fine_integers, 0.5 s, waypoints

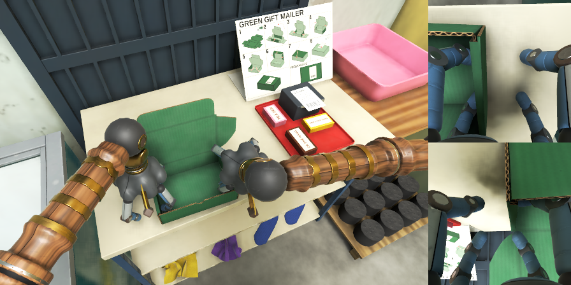R 696 -122 890, 62 -22 -75, 74 49 47, 70, tips 0 -45 179, 48 -6 179, 0 45 179, -44 0 179. L 747 145 842, 1 5 -100, -58 82 3, 88, tips 0 55 179, 53 -1 178, 2 -53 178, -55 0 179. Base. Camera 362 152 1530, 53 -32 -78, -53 -85 0
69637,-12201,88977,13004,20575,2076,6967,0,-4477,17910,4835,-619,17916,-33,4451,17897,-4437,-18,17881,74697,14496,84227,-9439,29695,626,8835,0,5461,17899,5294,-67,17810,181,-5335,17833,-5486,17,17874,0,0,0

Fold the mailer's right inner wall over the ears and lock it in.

70193,-13185,87689,13139,22652,1769,7014,0,-4482,17908,2820,-711,17165,-42,4453,17910,-4444,-16,17883,74631,15105,83035,-9600,29456,1189,7426,0,5487,17895,5841,-53,18116,-627,-4565,17825,-5465,17,17865,-1,6,4
